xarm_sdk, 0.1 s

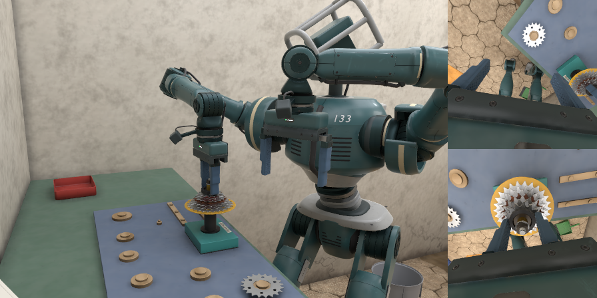R 387 -171 158, -1 0 -100, -42 -91 0, 45. L 455 98 253, 1 -1 -100, 0 -100 1, 110. Base. Camera 1084 428 445, -77 -61 -20, -62 78 0
right.set_servo_cartesian([386.9, -170.8, 157.8, 179.9, 0.5, -25.1])
right.set_gripper_position(347)
left.set_servo_cartesian([455.3, 98.0, 253.0, 179.5, -0.4, 0.1])
left.set_gripper_position(850)
base.move(0.0, 0.0, 0.0)

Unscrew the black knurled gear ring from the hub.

right.set_servo_cartesian([386.1, -170.2, 157.7, 180.5, 0.0, 4.5])
right.set_gripper_position(277)
left.set_servo_cartesian([455.2, 97.8, 253.1, 179.5, -0.4, 0.1])
base.move(0.1, 0.1, 0.0)
